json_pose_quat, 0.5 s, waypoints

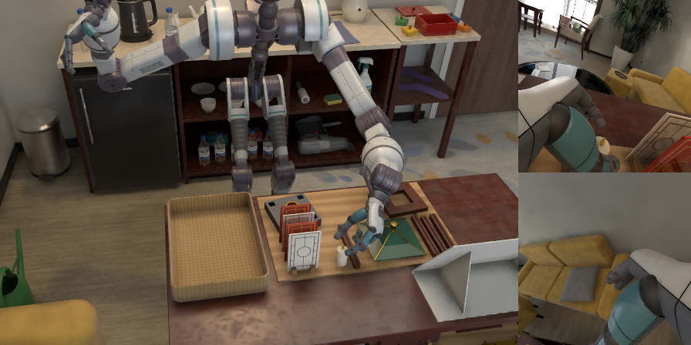R 393 -653 1257, 75 33 -58, 18 -94 -29, 119, tips 21 -14 152, 30 130 154, 6 130 155. L 998 92 873, 13 -78 -61, -99 -16 0, 30, tips 22 -23 153, 22 -93 155, 9 -54 92. Base. Camera 2075 -375 2015, -78 14 -61, 17 99 1
{"right": {"position": [0.393, -0.653, 1.257], "rotation": [0.174, -0.887, -0.020, -0.427], "gripper": 0.119, "thumb": [0.021, -0.014, 0.152], "index": [0.030, 0.130, 0.154], "middle": [0.006, 0.130, 0.155]}, "left": {"position": [0.998, 0.092, 0.873], "rotation": [0.285, 0.684, -0.580, 0.339], "gripper": 0.030, "thumb": [0.022, -0.023, 0.153], "index": [0.022, -0.093, 0.155], "middle": [0.009, -0.054, 0.092]}, "base": [0.000, 0.000, 0.000]}

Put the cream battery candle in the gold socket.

{"right": {"position": [0.394, -0.653, 1.257]}, "left": {"position": [0.999, 0.093, 0.842], "rotation": [0.289, 0.684, -0.578, 0.340], "gripper": 0.025, "thumb": [0.022, -0.027, 0.153], "index": [0.022, -0.089, 0.154]}}
